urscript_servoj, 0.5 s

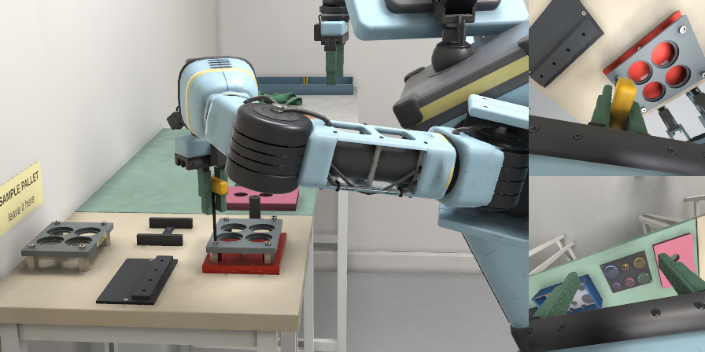R joints 25 120 28 110 126 -99 31, 375 -398 246, 0 0 -100, 0 100 0, 110. L joints 131 38 -88 102 102 -97 -159, 496 166 112, 0 -1 -100, -70 -71 1, 15. Torso joints 384. Base. Camera 127 1398 511, 22 -94 -26, -98 -22 -2
servoj([0.4387, 2.0880, 0.4821, 1.9230, 2.2024, -1.7271, 0.5487]) # right
rq_move(0) # right
servoj([2.2918, 0.6564, -1.5432, 1.7810, 1.7838, -1.6868, -2.7836]) # left
rq_move(220) # left
set_torso([0.384])
set_base([0.000, 0.000, 0.0000])

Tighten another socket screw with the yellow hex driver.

servoj([0.4409, 2.0886, 0.4831, 1.9220, 2.2035, -1.7289, 0.5484]) # right
servoj([2.3595, 0.6564, -1.6128, 1.7796, 1.8251, -1.6492, -1.7958]) # left
rq_move(254) # left
set_base([0.000, 0.000, -0.0001])
